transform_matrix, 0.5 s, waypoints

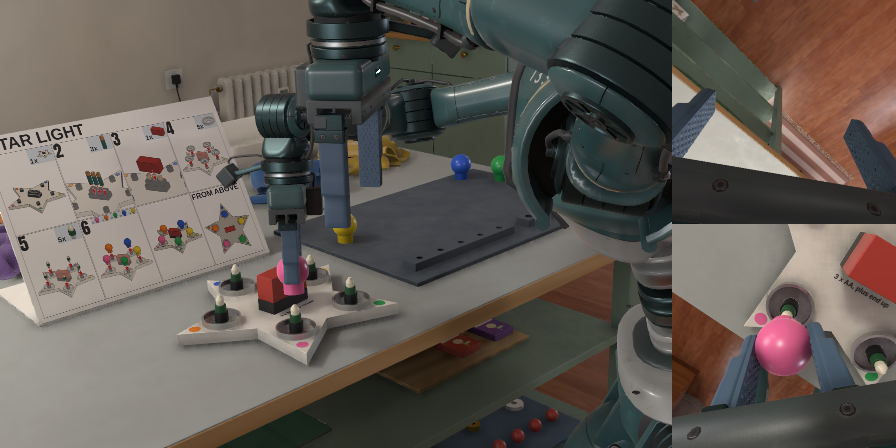R 451 -26 108, -4 16 -99, 24 -96 -17, 40. L 268 318 329, 0 0 -100, 0 100 0, 110. Base. Camera 71 1070 562, 26 -91 -32, -96 -26 -5
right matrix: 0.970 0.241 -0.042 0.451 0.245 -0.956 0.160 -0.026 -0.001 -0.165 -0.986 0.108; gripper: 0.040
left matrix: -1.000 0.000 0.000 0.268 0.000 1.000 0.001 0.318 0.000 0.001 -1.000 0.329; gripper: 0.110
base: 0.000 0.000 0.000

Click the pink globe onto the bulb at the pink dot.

right matrix: 0.969 0.242 -0.042 0.451 0.245 -0.956 0.161 -0.026 -0.001 -0.166 -0.986 0.097; gripper: 0.030
